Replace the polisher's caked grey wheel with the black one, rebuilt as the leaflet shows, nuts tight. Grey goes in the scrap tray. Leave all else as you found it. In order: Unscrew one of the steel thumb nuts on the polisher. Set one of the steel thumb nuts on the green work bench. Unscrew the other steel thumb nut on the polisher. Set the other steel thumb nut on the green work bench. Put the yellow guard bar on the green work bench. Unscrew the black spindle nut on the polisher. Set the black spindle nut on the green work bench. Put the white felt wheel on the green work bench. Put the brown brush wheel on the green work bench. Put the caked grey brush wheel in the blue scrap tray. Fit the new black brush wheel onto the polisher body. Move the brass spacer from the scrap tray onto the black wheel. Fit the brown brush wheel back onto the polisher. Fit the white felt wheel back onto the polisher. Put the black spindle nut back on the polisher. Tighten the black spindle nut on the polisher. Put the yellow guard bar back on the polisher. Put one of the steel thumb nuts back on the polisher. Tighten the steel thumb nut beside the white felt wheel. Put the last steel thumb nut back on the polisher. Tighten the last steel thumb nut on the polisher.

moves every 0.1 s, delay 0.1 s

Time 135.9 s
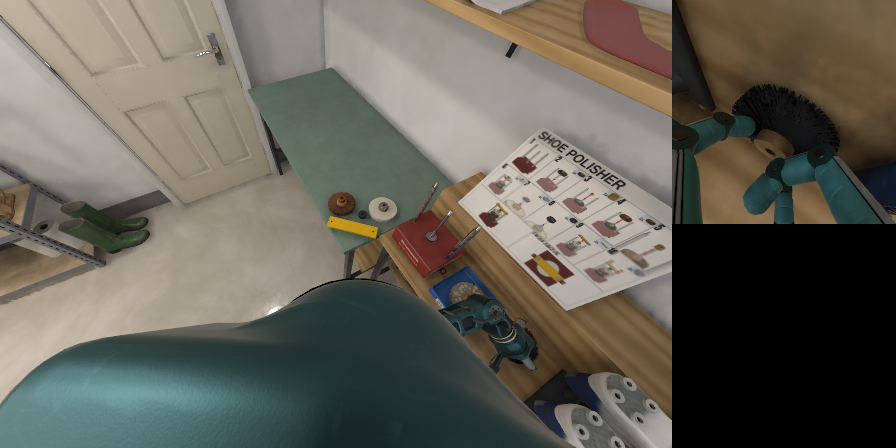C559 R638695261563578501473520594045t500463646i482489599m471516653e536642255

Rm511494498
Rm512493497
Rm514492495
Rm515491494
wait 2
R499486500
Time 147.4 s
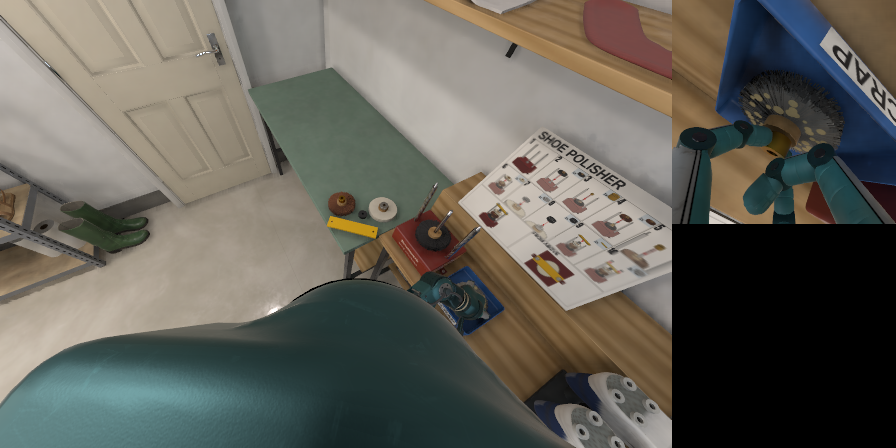C559 R610690292558576528442515580027t500478642i482489599m482510654e514647251

hold
hold
R500485500
R500469500500498500500
R502454500500496500500
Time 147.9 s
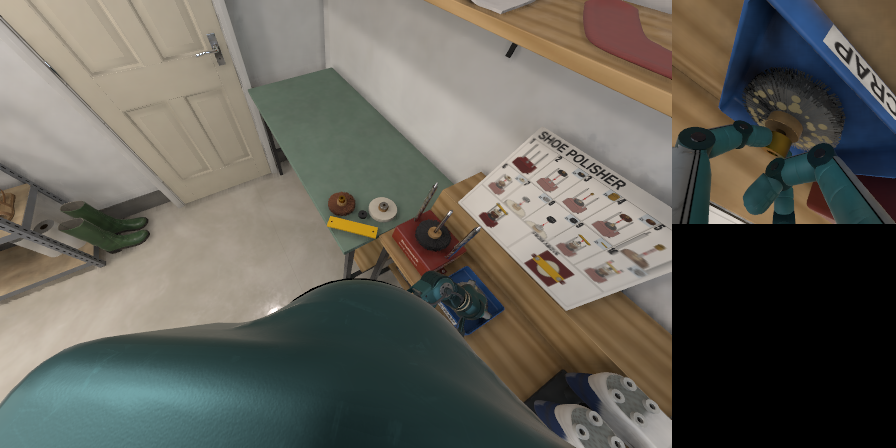C559 R610684292558577528442515580026t500478642i482489599m482510654e513647251

R502448500500495500500
R504444502500494500500
R504445503500493500500
R504445507500493500500
R501446512500494500500
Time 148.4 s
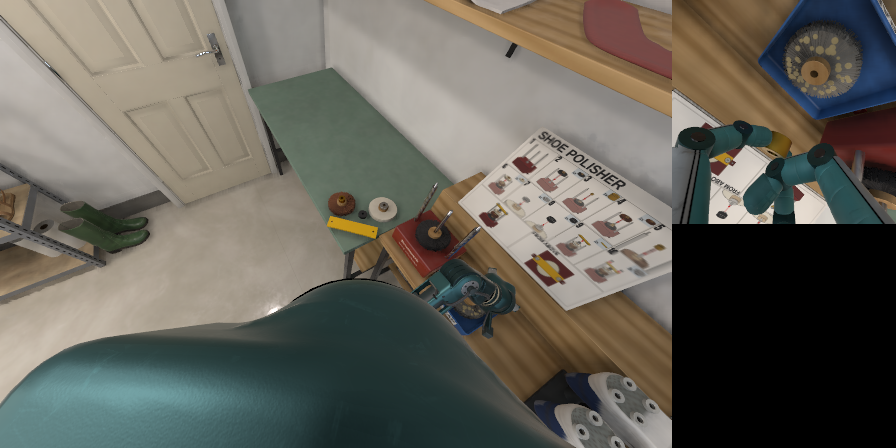C559 R612656293554577534433515573026t500478642i482489599m482510654e520646254

R496449520500494500500
R491453526500494500500
R485458531500494500500
R480461535500494500500
R476466537501493500500
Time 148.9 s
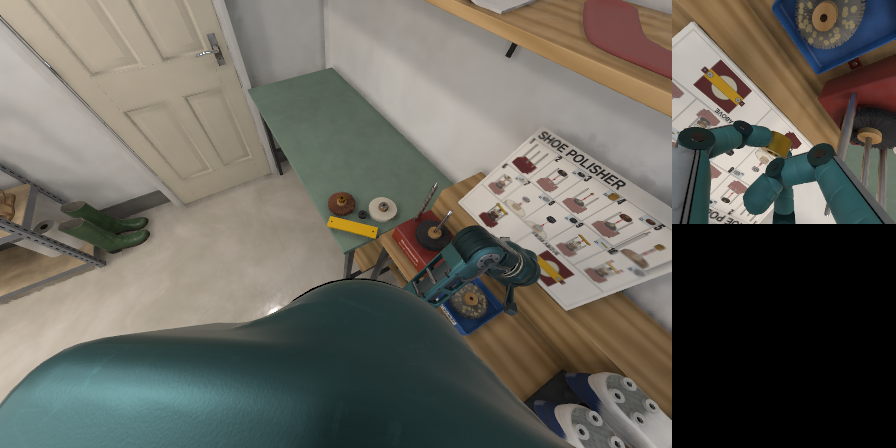C559 R607635305551577539427515566026t500478642i482489599m482510654e529642264

R474469538501493500500
R473474540500494500500
R472479542500494500500
R472489544500494501500
R473501544500494501500
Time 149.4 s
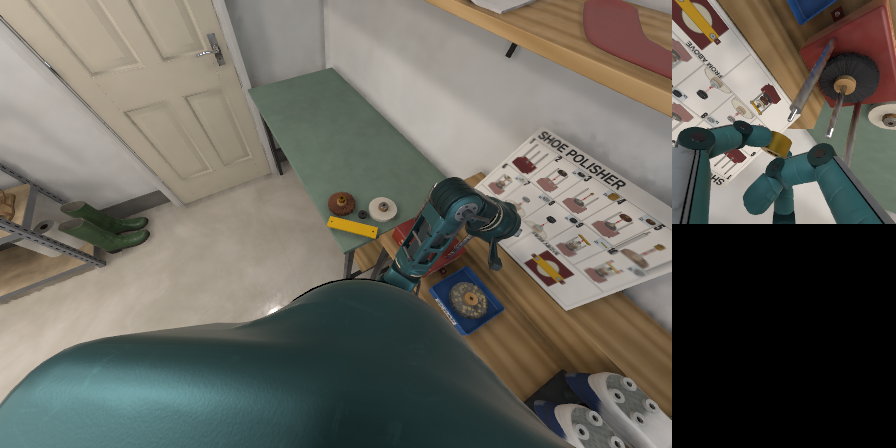C559 R592621328546577545419515557026t500478642i482489599m482510654e531635282

R478519539500494500500
R485533529500495500500
R493534517501496500500
R498526507501497500500
R500515501
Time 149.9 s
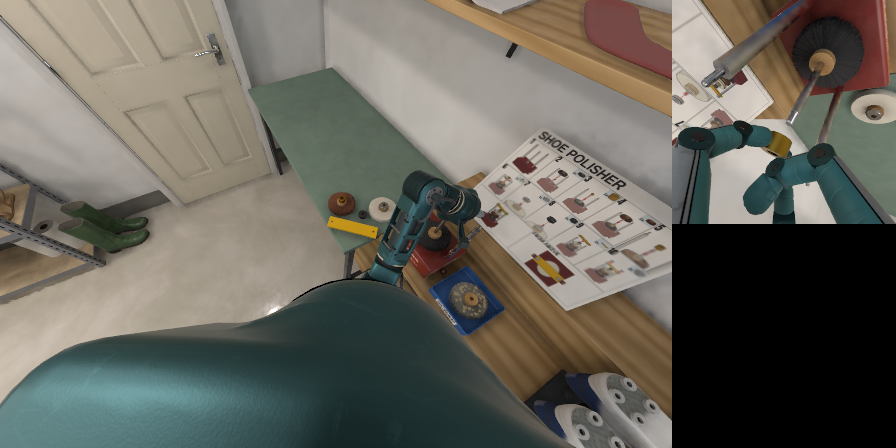C559 R585634342542577549415515550026t500478642i482489599m482510654e524638280

hold
hold
hold
R500502500504500501500
R500505499507500501500
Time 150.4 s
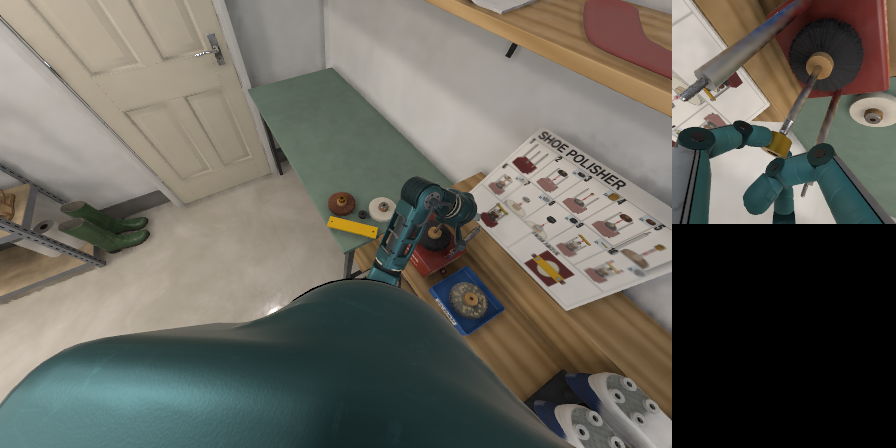C559 R585635342541576550415513550026t500478642i482489599m482510654e523639279

R500508499
R499510500503500500500
R499512500
R500514500
R500522500
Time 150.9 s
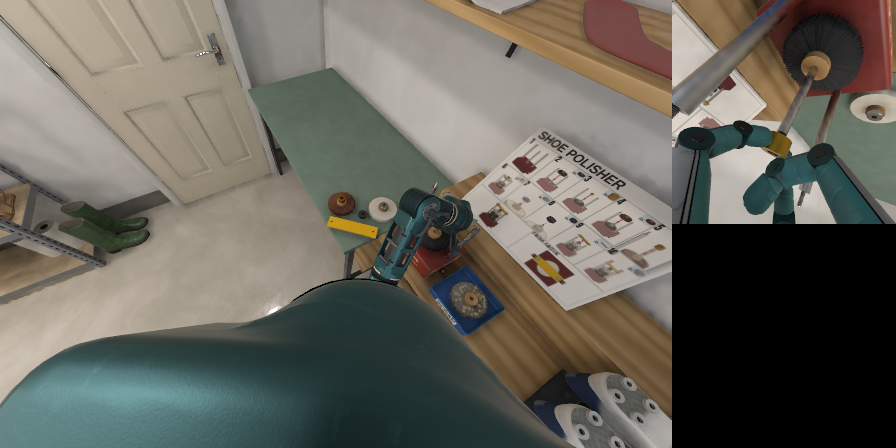C559 R585641342541573554415510551026t500478642i482489599m482510654e521641274

R500531500
R500539500
R500542500
R499542500
R499537500t500501503m502499498
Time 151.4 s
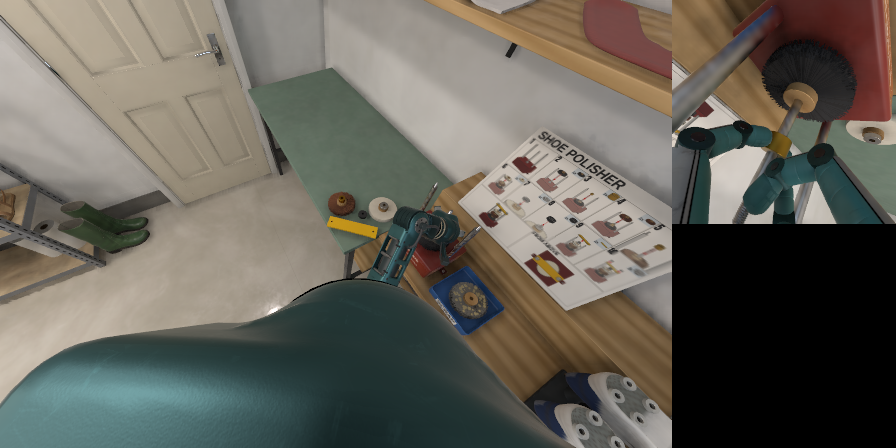C559 R585660342541573554415510551026t500478642i482489599m482510654e516645266

R500527500t500503503m502499497
R500517500t500505502
R500508500t500508498m504498496
Rt500509496m507496497
Rt500506496m510494497
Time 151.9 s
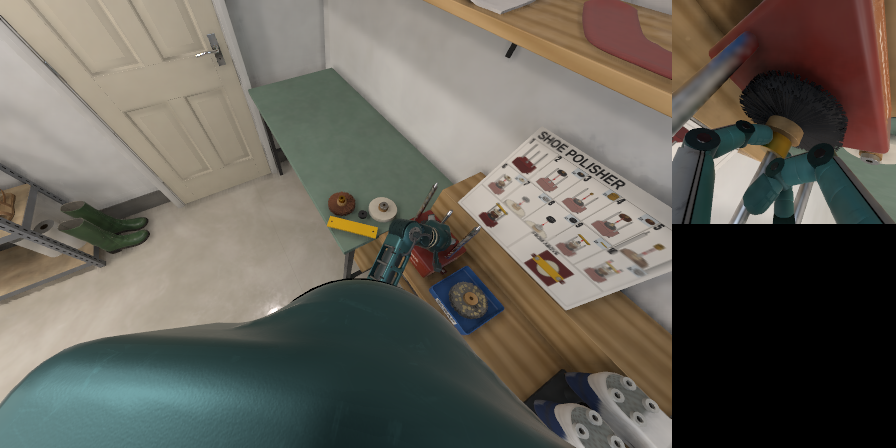C559 R585668342542573555415510551027t500479645i482489599m480512652e515645264

hold
Rt500488501m492505499
Rt500485502m493504498
Rt500487501
Rt500492501m494503500
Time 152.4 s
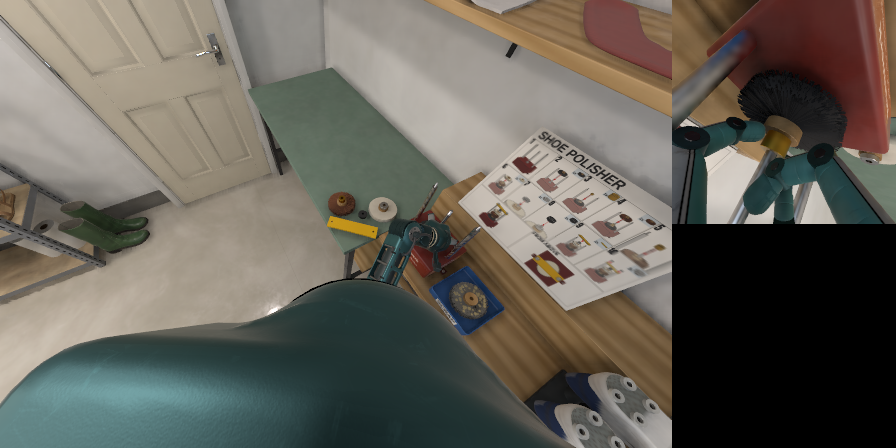C559 R585669342541573555415510551040t500466646i482489599m475515651e515645263

Rt500500499m498501501
R501500499t500505498
Rt500509497
Rt500510496
Rt500505498
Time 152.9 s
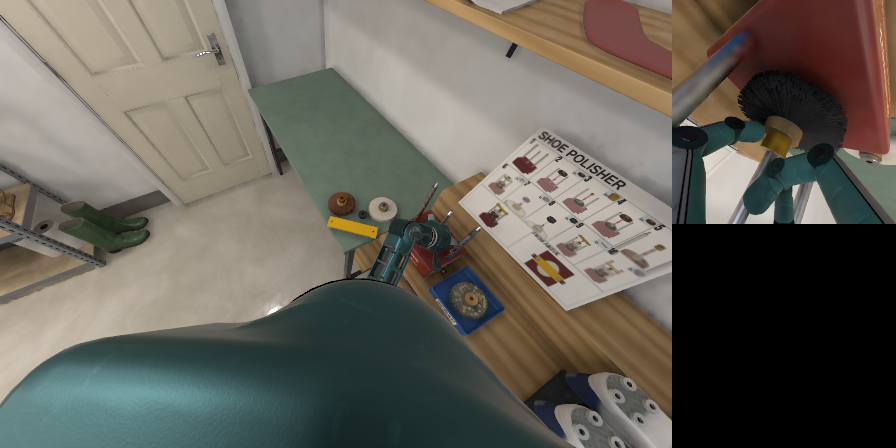C559 R585669342541573554415510551037t500473643i482489599m472516652e515645264

Rt500498501
Rt500495503
Rt500495503
Rt500497502
R498499499t500472508i511506526m499501500
R488492493t500466508i547527554
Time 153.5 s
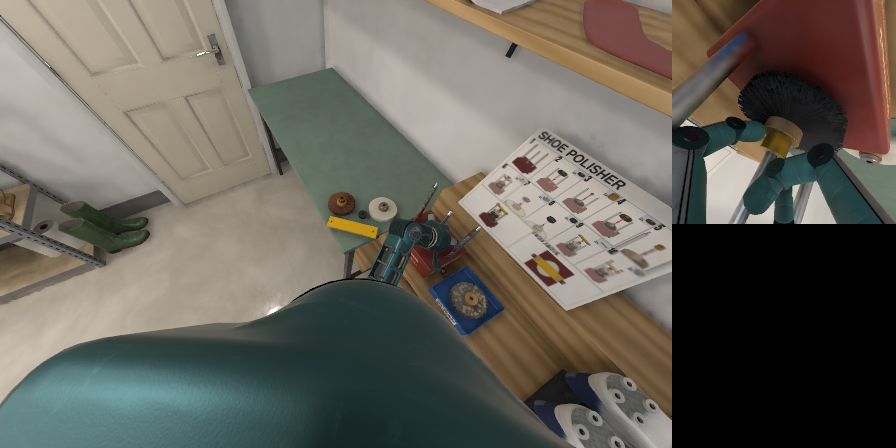C559 R585669342541573554415510551039t500470645i482489599m473516652e515645263

R476484487499499500500t500474504
R468478484498495500500t500488500
R465478486496491499500t500495500i516509506
R465481492494487498500t500496500
R466485499492484498500t500490501i497498499m504497499
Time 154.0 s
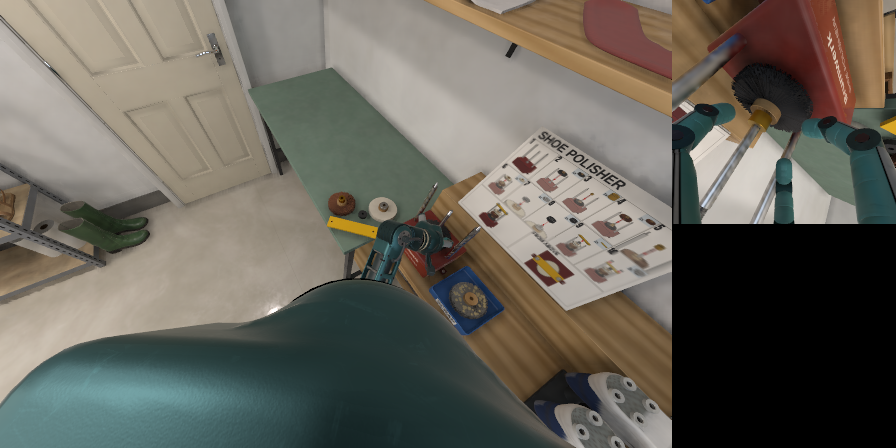C559 R571660336538575555411513543069t500436653i527516652m471516652e510647256

R466489506491482498500t500506501i486492495m515492495
R467492511492482498500t500508499i501501500m499501500
R467495515492483498500t500515498
R469497517492483498500t500513499
R470500520492482498500t500512500m496502501
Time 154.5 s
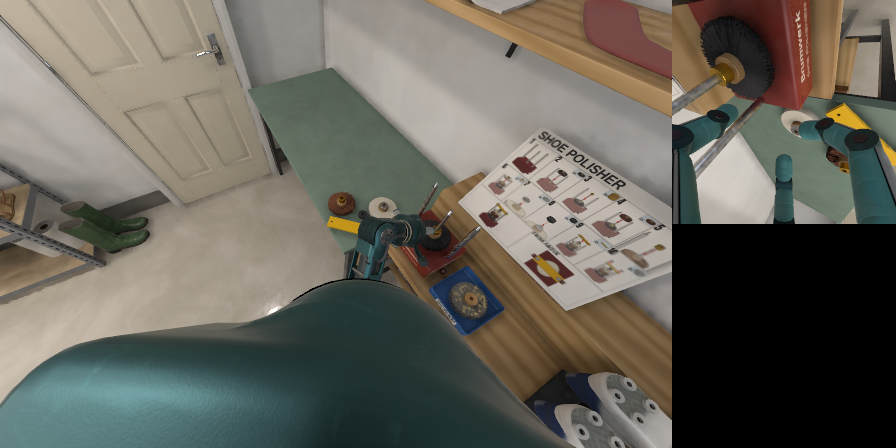C559 R553656340525582552403521512062t500444652i526515652m473515652e508647258

R472503522492482498500t500512500
R474505524492483498500t500512500
R476506525492483499500t500512500
R477508526492482499500t500505499i493496498m507496498
R479509527492482498500t500514496i481489492m520489492
